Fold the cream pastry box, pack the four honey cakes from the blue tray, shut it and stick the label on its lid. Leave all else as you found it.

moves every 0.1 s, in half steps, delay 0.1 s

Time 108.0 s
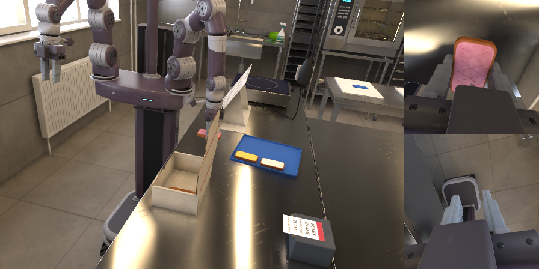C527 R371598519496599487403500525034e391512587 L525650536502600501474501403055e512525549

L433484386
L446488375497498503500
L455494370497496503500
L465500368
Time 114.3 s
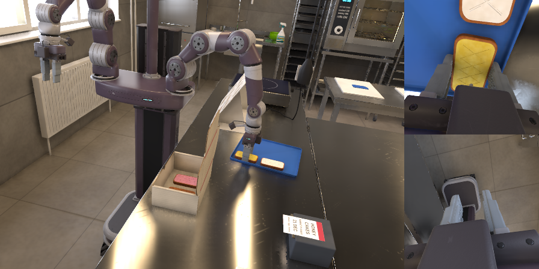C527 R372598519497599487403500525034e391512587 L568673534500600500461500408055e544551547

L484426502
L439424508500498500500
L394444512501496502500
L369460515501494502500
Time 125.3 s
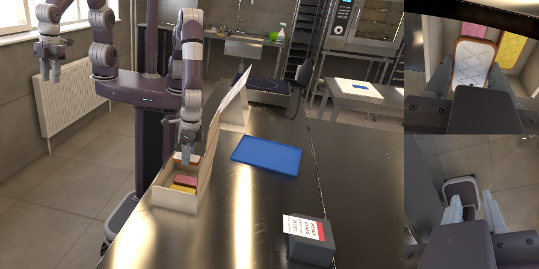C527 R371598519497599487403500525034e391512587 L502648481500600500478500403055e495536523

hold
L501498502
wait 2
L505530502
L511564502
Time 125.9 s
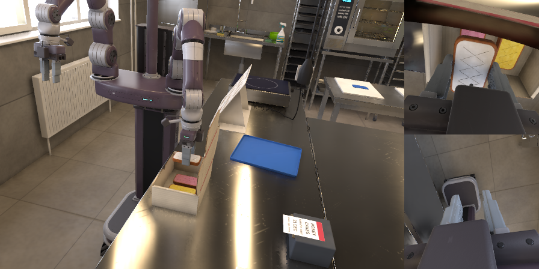C527 R371598519497599487403500525034e391512587 L502648481500600500478500402055e496536523

L511584500498502501500
L506582500498502501500
L503566503
L501544504
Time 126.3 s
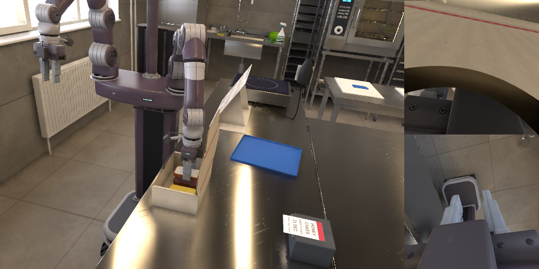C527 R371598519497599487403500525034e391512587 L504666481500600501477501403055e498547515

L499522503
L499506503500500500515
L499498503500500500513
hold
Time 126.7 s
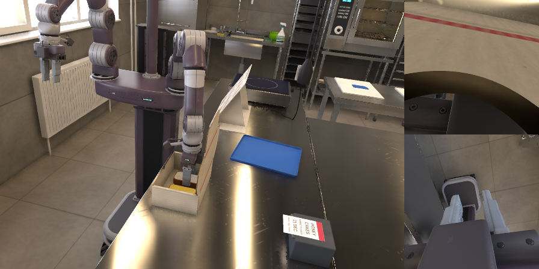C527 R371598519497599487403500525034e391512587 L505670481500600501477500403069e499551513

hold
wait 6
L499462503
L499424503
L491398505
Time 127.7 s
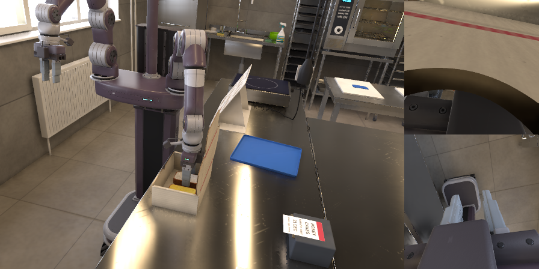C527 R371598519497599487403500525034e391512587 L504668481500600500477500403068e499549514

L482394509500506500472
L467418510500536500500
L453450516502568499500
L441474518503584501500
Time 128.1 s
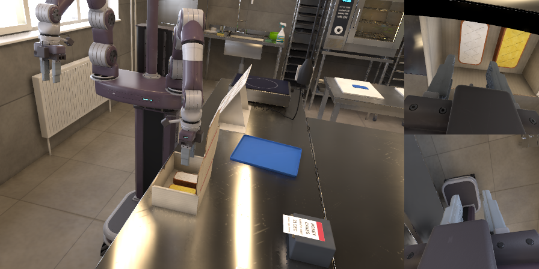C527 R371598519497599487403500525034e391512587 L501648482500600499467499406040e495535524

L433484521503590501500
L428488525501590502500
L426488526501590502500
L426490526501592502500
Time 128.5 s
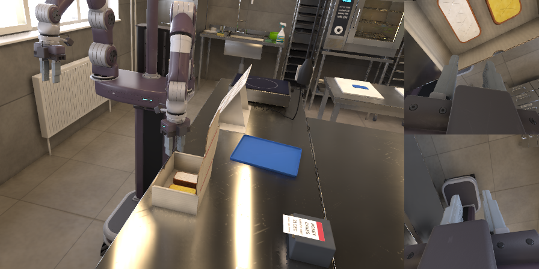C527 R371598519497599487403500525034e391512587 L489644486501600500422500437040e487531528

L427490523501590502500
L433490521503584501500
L441492520503574501500
L464494513501546502500
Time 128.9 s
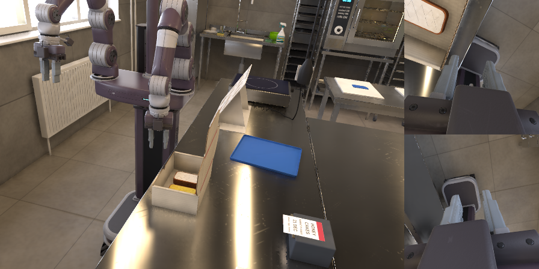C527 R371598519497599487403500525034e391512587 L472642491501600500400501505040e479529531

L488496507
hold
L501500502
hold
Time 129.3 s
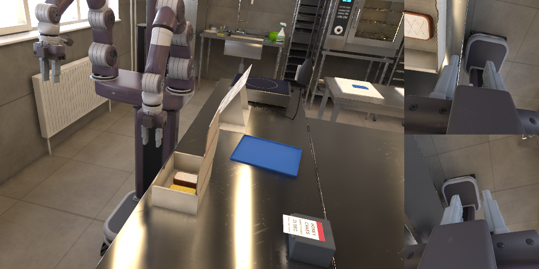C527 R371598519497599487403500525034e391512587 L468641493500600500403500525040e477528533

hold
B502498504
B506494514
B513488530
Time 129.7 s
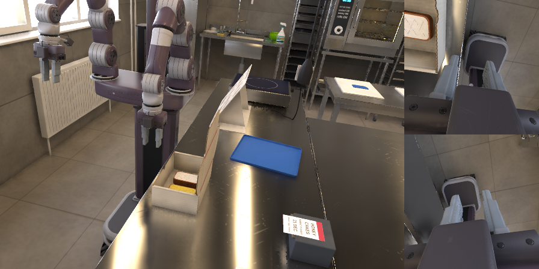C527 R371598519497599487403500525034e391512586 L468641492500600500403500524040e477528532

B520482545
L495500498 B526477557
B530473566
B532471571
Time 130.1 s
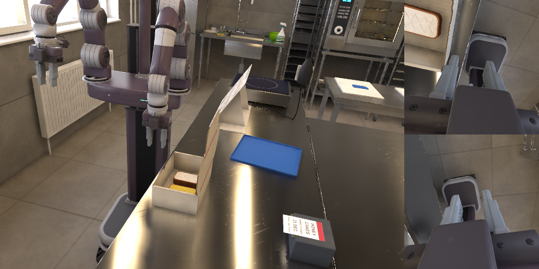C527 R374598505498599486401500513034e385512574 L473641491500600500401500512040e477528531

B532472571
B531473568
L503498503500502500500 B527475562
B522479552
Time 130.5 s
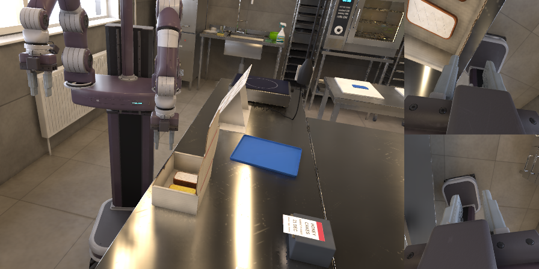C527 R380598481501599487400500492034e378512552 L480641487500600500400500492040e477528528

B516485537
L502498506 B510492521
B504497509
B502496508
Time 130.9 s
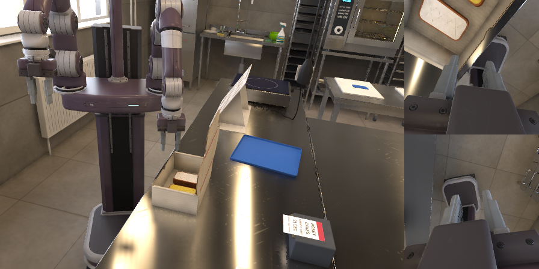C527 R387599469503599487402500481034e376512539 L485641487500600500402500481040e477528527

B503492514
B505488524
B507484533
B509479541
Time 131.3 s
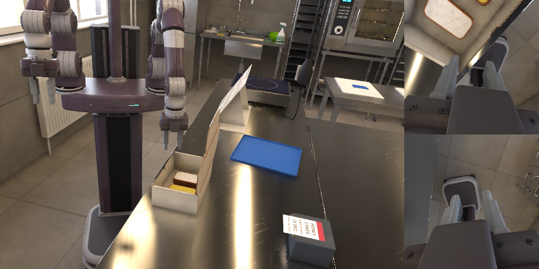C527 R390598467503599487403500477034e375512535 L487641489500600500403500477040e476528528

B511475549
B513472557
B515470564
B516467569
